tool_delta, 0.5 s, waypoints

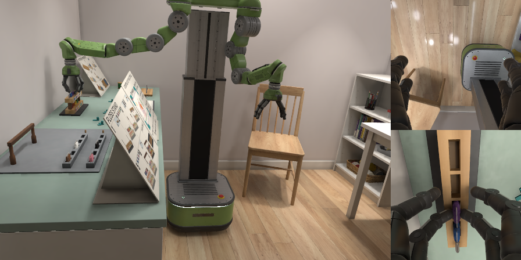R -686 385 1670, 3 100 1, 99 -3 14, 40, tips 18 -28 147, 18 28 147, -18 12 148, -18 -11 147. L 427 420 1500, 0 100 0, -99 0 -12, 126, tips 18 74 147, 18 -74 147, -18 -74 147, -18 74 147. Base. Camera 502, 2 33 94, 100 -6 0

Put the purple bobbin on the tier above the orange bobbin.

R500500500500500500505t500497500i500503500m500503500r500497500 L500500500500500500500 B500500500
